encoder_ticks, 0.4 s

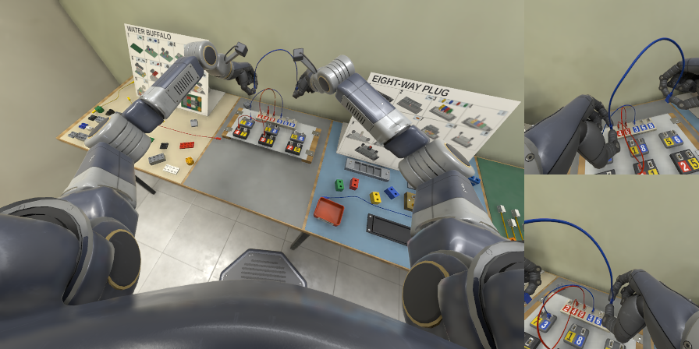R joints 22 71 -71 67 41 -55 69, 703 -68 229, 20 44 -87, 96 -27 9, 1, tips 19 34 106, 21 54 108, 7 45 63, -10 43 56, -22 42 51. L joints 25 74 -66 52 79 -52 18, 701 82 229, -4 -48 -88, -99 15 -4, 1, tips 18 -34 106, 19 -55 108, 7 -45 62, -10 -43 56, -22 -42 50. Torso joints 583. Base. Camera 95 -2 666, 49 5 -87, 9 -100 -1
2303,2855,1243,2809,2517,1426,2839,1,19,34,106,21,54,108,7,45,63,-10,43,56,-22,42,51,2328,2885,1292,2641,2948,1453,2255,1,18,-34,106,19,-55,108,7,-45,62,-10,-43,56,-22,-42,50,583,0,0,2048

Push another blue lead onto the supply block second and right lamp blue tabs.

2318,2853,1242,2835,2513,1418,2845,0,21,41,103,20,47,104,7,45,63,-10,43,56,-22,42,51,2338,2885,1287,2668,2938,1451,2277,0,18,-38,104,19,-51,105,7,-45,62,-10,-43,55,-22,-42,50,583,61,51,2011
